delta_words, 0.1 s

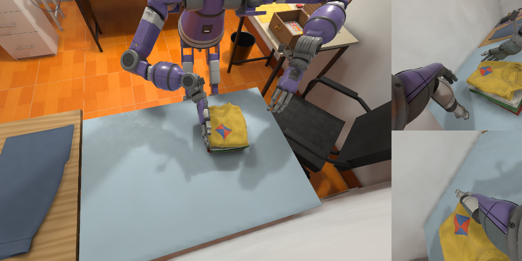R 135 640 375, 90 27 -34, -42 42 -80, 29, tips 55 104 74, 27 143 97, 4 153 102, -17 145 97. L 326 570 448, -19 95 -24, 40 30 87, 81, tips 15 0 126, 21 -96 126, 4 -96 125, -13 -95 121. Base. Camera 758, 3 88 48, 100 -4 0

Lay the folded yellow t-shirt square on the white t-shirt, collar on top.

R up 1 tipaway 0 close 1m500500500r500500500 L left 17 down 3 near 24 tipaway 5 ccw 4 tipright 2 close 10t500495499i500508499m500505500r500506501 B500500500
